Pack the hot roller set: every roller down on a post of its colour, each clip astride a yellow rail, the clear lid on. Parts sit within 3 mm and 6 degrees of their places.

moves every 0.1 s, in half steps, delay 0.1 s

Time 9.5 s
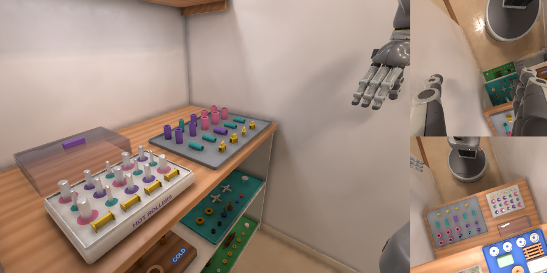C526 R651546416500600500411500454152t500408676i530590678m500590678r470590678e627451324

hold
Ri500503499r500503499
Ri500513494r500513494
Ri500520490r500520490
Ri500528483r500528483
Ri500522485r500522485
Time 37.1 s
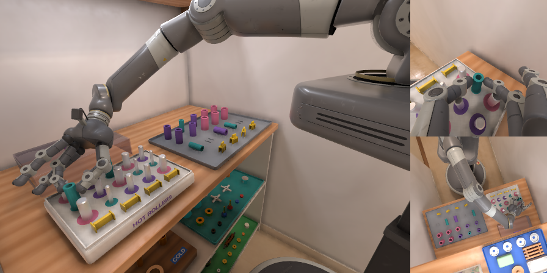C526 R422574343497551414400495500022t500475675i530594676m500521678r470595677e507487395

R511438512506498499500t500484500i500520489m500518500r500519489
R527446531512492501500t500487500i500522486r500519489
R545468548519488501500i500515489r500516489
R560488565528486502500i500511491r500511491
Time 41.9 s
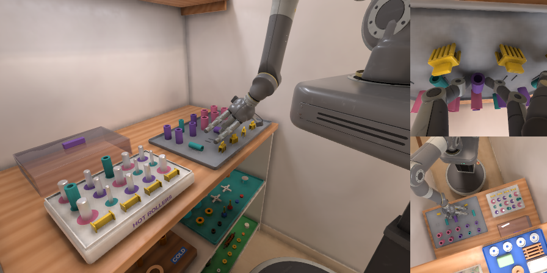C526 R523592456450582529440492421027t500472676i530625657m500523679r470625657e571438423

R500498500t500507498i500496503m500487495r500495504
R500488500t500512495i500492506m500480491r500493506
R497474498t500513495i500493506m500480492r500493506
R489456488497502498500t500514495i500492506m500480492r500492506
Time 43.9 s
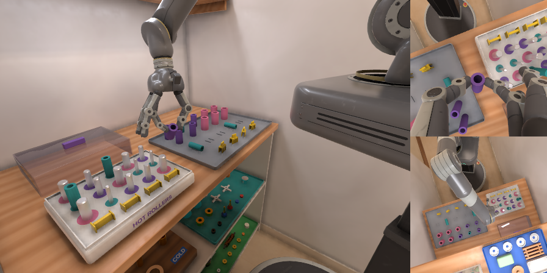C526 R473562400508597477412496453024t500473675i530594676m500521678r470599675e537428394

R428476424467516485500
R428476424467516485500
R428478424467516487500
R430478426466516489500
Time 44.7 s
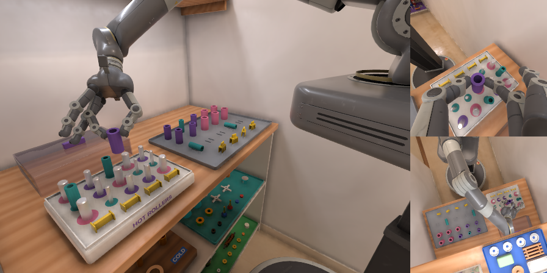C526 R440550363515569430402499479024t500473675i530594676m500521678r470599675e517454396

R454510450476512496500
R473532469484508499500
R487548487
R497542498497502501500
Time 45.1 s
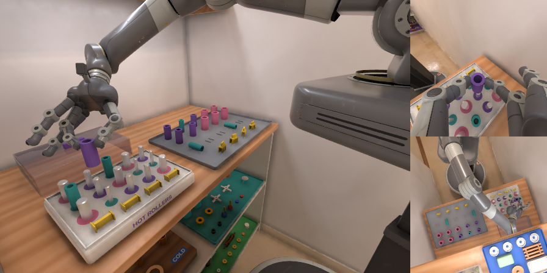C526 R431553353512558419401500486024t500473675i530594676m500521678r470599675e511468395

R500528500499502502500
R500514500
hold
hold
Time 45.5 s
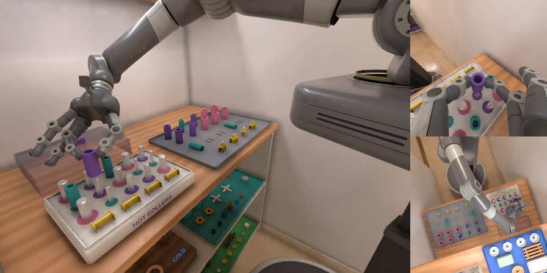C526 R431559353511557419401499486024t500473675i530594676m500521678r470599675e509472396

hold
R499504502501500498500
R498508503504502498500
R497516501
R497522501503500499500
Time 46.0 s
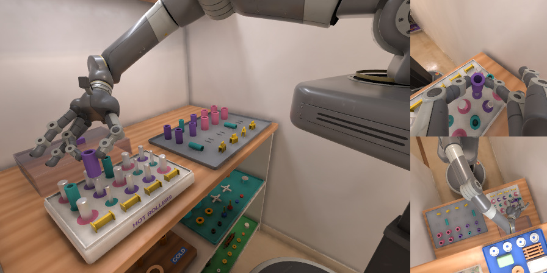C526 R430560353511558419401500487024t500473675i530594676m500521678r470599675e509473395

R499534502
R499542502
R503548499
R500548500
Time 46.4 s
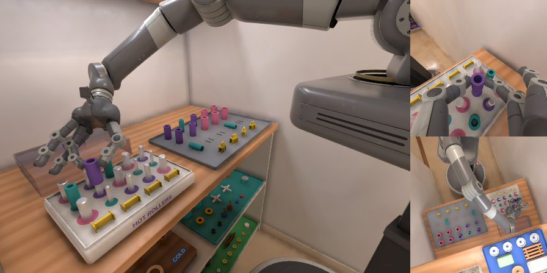C526 R430565353511559420401501487024t500473675i530594676m500521678r470599675e508478395

R500536500
R500522500
R500508500
hold
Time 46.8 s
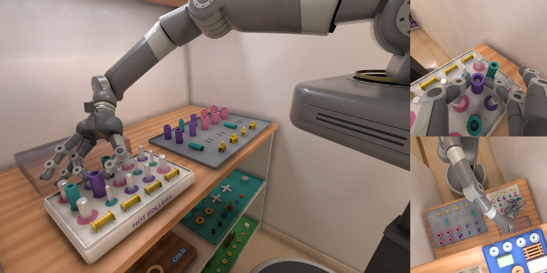C526 R430574353511559420401501487024t500473675i530594676m500521678r470599675e506484394

hold
Rt500507498m500490497
R500502500t500500501m500499500
Rt500498500m500501500
Rt500497500m500502500
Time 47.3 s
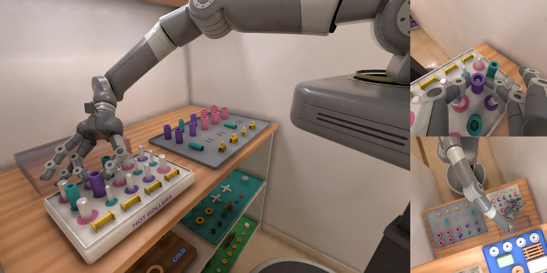C526 R430575353511559420401501487025t500473676i530594676m500521678r470599675e506484394

R501490498t500496499m500503499
R503474499t500493500i500509496m500510500r500507496
R507452507502498501500i500517491r500515491
R515442517504496501500t500497500i500517490r500516490
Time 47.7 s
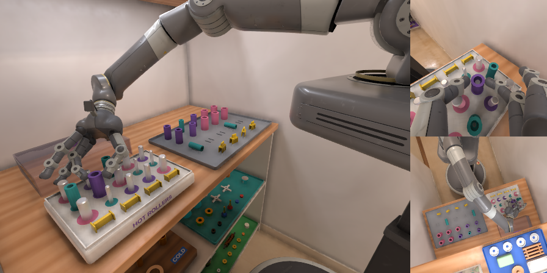C526 R430573353511559420401501487034t500468675i530596676m500526678r470600674e507482395

R531454536513494502500i500516489r500513491
R548476554519490504500i500514489r500510492
R560494568524486504500i500511492r500508493
R568506578527484504500i500507495r500507494
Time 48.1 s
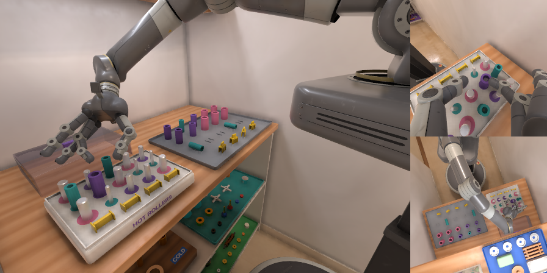C526 R437564361513566426401500483044t500465675i530617663m500532678r470618663e512468397

R572510578528482505500i500503497
R574512579527482506500
R574512579527484506500i500501499
R575514582529484507500i500503497
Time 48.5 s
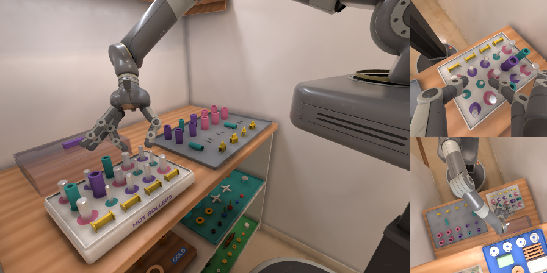C526 R450565376517579441404500473044t500465675i530623659m500532678r470625657e520454400

R573512581528484509500i500503497
R574512579528482509500i500505496
R572512578529484510500i500503497
R572512578528484512500
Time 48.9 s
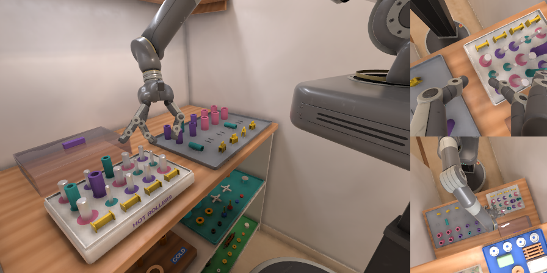C526 R466569395516590460408499462044t500465675i530620661m500532678r470625657e529442401

R574512579525484512500i500504496
R574512579525484512500
R574512579527484514500i500505496
R575512578526484515500i500505496
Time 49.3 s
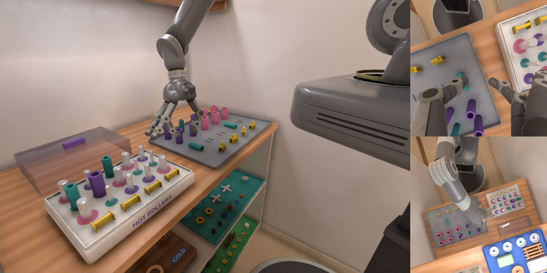C526 R484572415510598483414500449044t500465675i530621661m500532678r470625657e539432401

R575514578523484516500
R576514581523486516500i500501499
R574514579525486517500i500501499
R575514578525484517500
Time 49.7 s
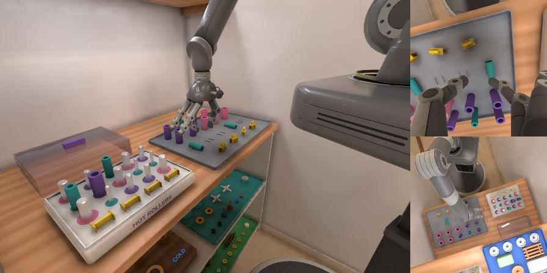C526 R500575433498600501420499440044t500465675i530624658m500532678r470625657e550426402

R575514578524484519500
R576514581523486520500
R576514581520486521500
R577516579520484521500
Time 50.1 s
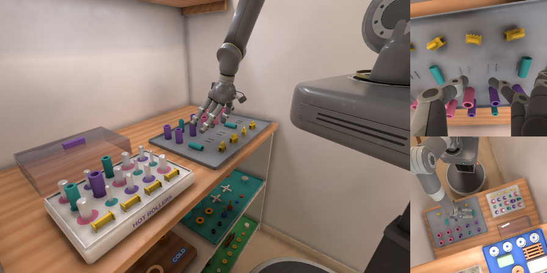C526 R514578449485598516427500431044t500465675i530623658m500532678r470625657e562424407

R574516577520486521500
R568518571518488520500
R554520559515488517500
R540520541511492512500
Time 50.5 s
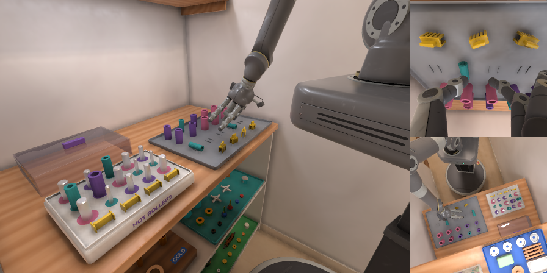C526 R531582468467590527436500423044t500465675i530623658m500532678r470625657e581430418

R522516525505496506500
R508512510502498504500
hold
R502502501
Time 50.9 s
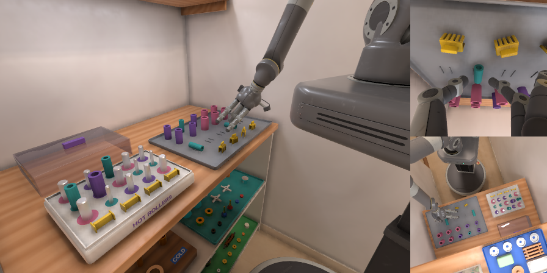C526 R537585474460587530440500420044t500465675i530623658m500532678r470625657e592436423

hold
hold
R499514502t500504500m500495500
R499528502
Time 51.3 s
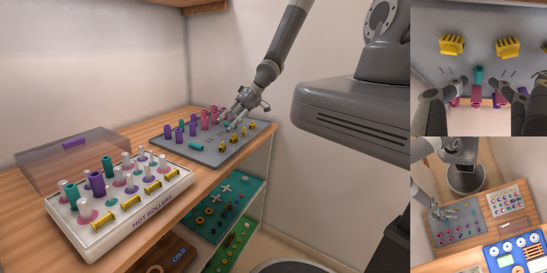C526 R537586474460586530440500420044t500465675i530623658m500532678r470625657e592436423

R497534501t500504500m500495500
R500530500t500504500m500495500
R500516500501502498500t500504500m500495500
Rt500504500m500495500
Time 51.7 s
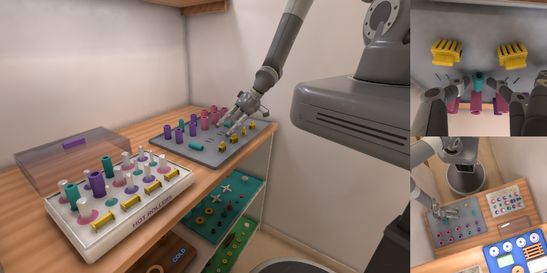C526 R537592475460586530440500420034t500470675i530623658m500527678r470625657e589441426

R498500499500500500500t500504500m500495500
Rt500504500m500495500
Rm500495500
Rt500504501m500495500
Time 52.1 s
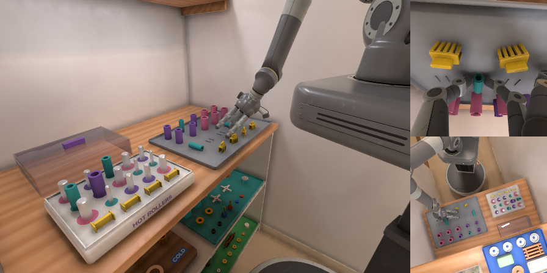C526 R537593475460587531439500421024t500474675i530623658m500521678r470625657e587441426

Rt500500501m500499500
Rt500504499i500500499m500493497r500499501
R500496500t500508497i500497503m500486494r500495504
R500484500t500513495i500493506m500480491r500491507
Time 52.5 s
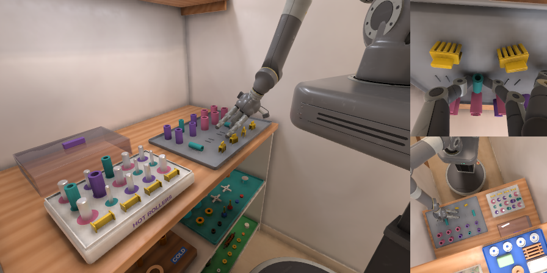C526 R537593475460587531439500421020t500475676i530623659m500519678r470625657e587441426

R500458500t500510496i500492506m500485494r500492506
R501432498t500507498i500491507m500490497r500492506
R495422494497502498500t500506498i500493505m500491497r500492505
R484428482495504494500t500507498i500494504m500489497r500492505
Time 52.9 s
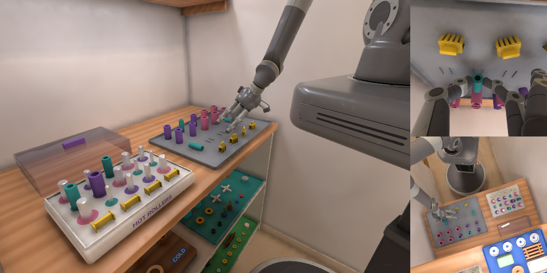C526 R537584474460586531439500421017t500476675i530613666m500517677r470615664e591434422

R466446468489508488500t500509497m500486495r500492505
R449466451484512482500t500510497i500496502m500484494r500492505
R436480437480514479500t500511496i500496502m500482493r500492505
R429484430478516475500t500513496i500496502m500481492r500492504
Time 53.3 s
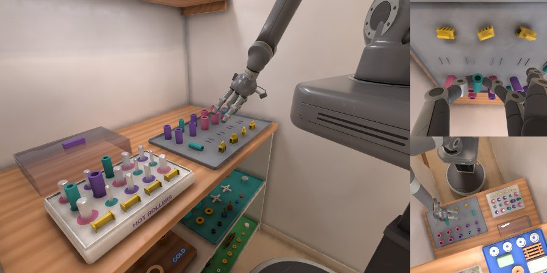C526 R531572468470592526434500424017t500476675i530607671m500517678r470605671e587424413

R427486426474516475500i500495503r500493504
R427486426474516475500t500513495i500495503m500481492r500494503
R429488427472518476500
R427488426471518478500
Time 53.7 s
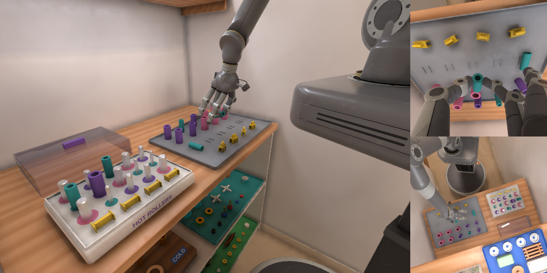C526 R516568452489599512426500433017t500477675i530601674m500517678r470597676e572422408

R427488426471516478500
R429490427470516480500
R429490427470518480500
R429490427469518481500
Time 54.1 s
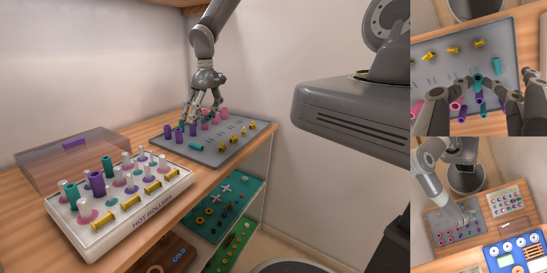C526 R503566437504600495419500442017t500477675i530599675m500517678r470595676e559427409

R427490429468518483500
R431490431468518483500
R432490429469516486500
R431490427467516487500
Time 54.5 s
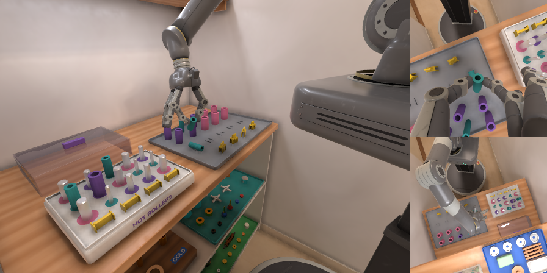C526 R486563419517593468411500455017t500477675i530599675m500517678r470595676e546437411

R433490428467518487500
R434492431467518487500
R434492431466516489500
R433492428465518491500
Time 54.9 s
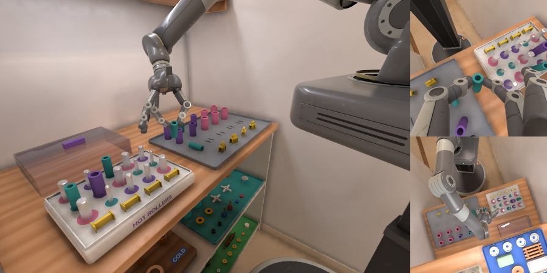C526 R473560404520583448406500465017t500477675i530599675m500517678r470595676e535450413

R433492428467518492500
R435492429466518494500
R440496435469516496500
R451502447473514496500
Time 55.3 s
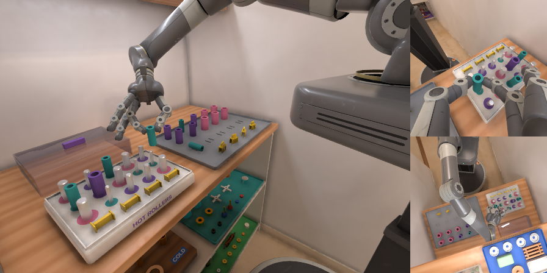C526 R456558386517563424402501479017t500477675i530599675m500517678r470595676e527465413

R467508460479512498500
R481512478
R493510493497504501500
Rt500511496m500483493
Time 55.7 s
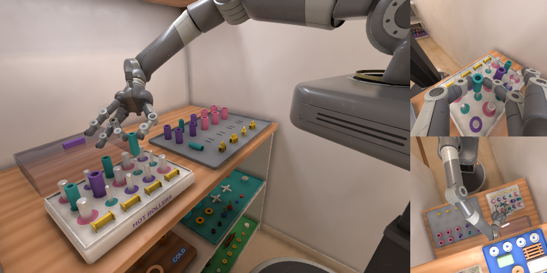C526 R448559376512551415401500486017t500477675i530599675m500517678r470595676e522475413

Rt500507498i500499500m500490497r500499500
Rt500505498m500492497
Rm500491497
Ri500498501
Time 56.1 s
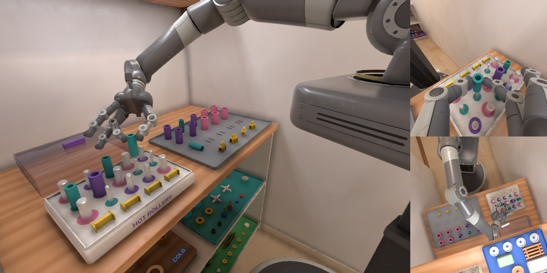C526 R448559376511550414401500487017t500477675i530598675m500518678r470594677e523475413

Ri500497501r500501500
R500502500
R500504500503500502500
R499510502505500503500
R499518502505500503500
R500530500
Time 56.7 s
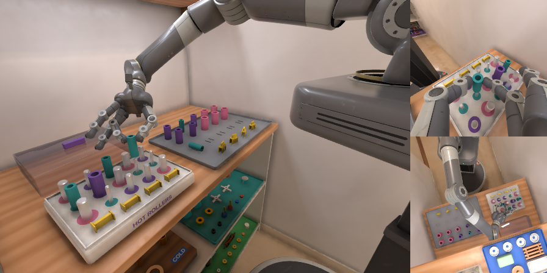C526 R448560376511552415401499487018t500476675i530595676m500518678r470595677e523475413

R500538500
R500544500
R500548500
R500542500
